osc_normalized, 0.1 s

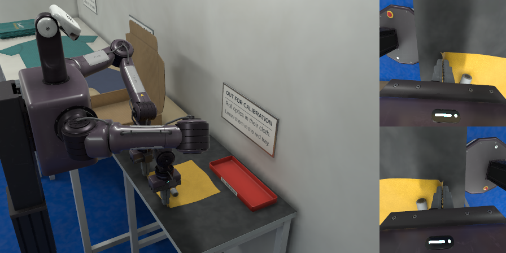R 357 -104 26, 0 0 -100, -100 -4 0, 2. L 350 93 26, 0 0 -100, 100 4 0, 2. Base. Camera -68 -1209 1049, 37 78 -51, 90 -43 0

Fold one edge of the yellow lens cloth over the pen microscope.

[0.044, 0.000, 0.044, 0.000, 0.000, 0.000, 0.99, 0.044, 0.000, 0.044, 0.000, 0.000, 0.000, 0.99, 0.000, 0.000, 0.000]
